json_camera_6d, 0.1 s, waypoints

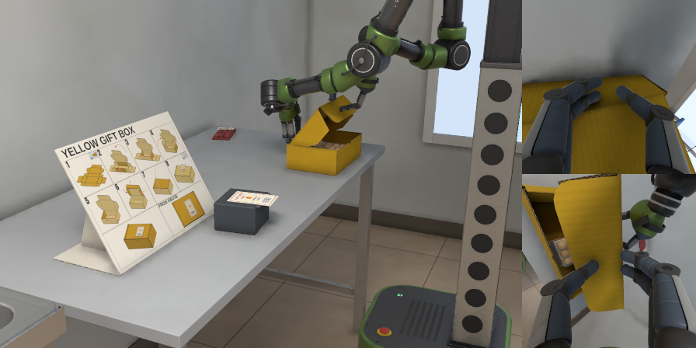R 254 -234 2045, -63 58 52, -64 -76 9, 29, tips 0 -23 145, 12 24 147, -12 23 147. L 120 -127 2158, 27 76 59, 37 -64 67, 20, tips 0 19 145, 12 -18 146, -12 -19 147. Base. Camera 632, 0 -95 -31
{"right": {"position": [0.254, -0.234, 2.045], "rotation": [-0.448, 0.279, -0.849, -0.639, -0.765, 0.087], "gripper": 0.029, "thumb": [0.000, -0.023, 0.145], "index": [0.012, 0.024, 0.147], "middle": [-0.012, 0.023, 0.147]}, "left": {"position": [0.120, -0.127, 2.158], "rotation": [-0.890, -0.037, 0.454, 0.368, -0.645, 0.670], "gripper": 0.020, "thumb": [0.000, 0.019, 0.145], "index": [0.012, -0.018, 0.146], "middle": [-0.012, -0.019, 0.147]}, "base": [0.000, 0.000, 0.000]}

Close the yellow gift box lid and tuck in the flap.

{"right": {"position": [0.262, -0.206, 2.056], "rotation": [-0.448, 0.279, -0.850, -0.614, -0.787, 0.065], "gripper": 0.032, "thumb": [0.000, -0.026, 0.146], "index": [0.012, 0.024, 0.146], "middle": [-0.012, 0.023, 0.147]}, "left": {"position": [0.122, -0.127, 2.157], "rotation": [-0.890, -0.036, 0.454, 0.368, -0.645, 0.670], "gripper": 0.019, "thumb": [0.000, 0.019, 0.145], "index": [0.012, -0.018, 0.147], "middle": [-0.012, -0.018, 0.147]}, "base": [0.000, 0.000, 0.000]}
